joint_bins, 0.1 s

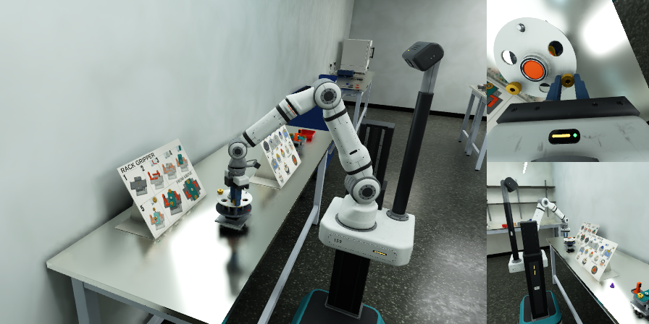R joints 63 23 108 0 48 -32, 289 -440 118, 0 0 -100, 52 86 0, 24. Torso joints 484. Base. Camera 1376 111 763, -84 -40 -36, -45 89 4

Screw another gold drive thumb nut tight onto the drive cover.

128 128 128 128 128 170 0 128 128 128 128
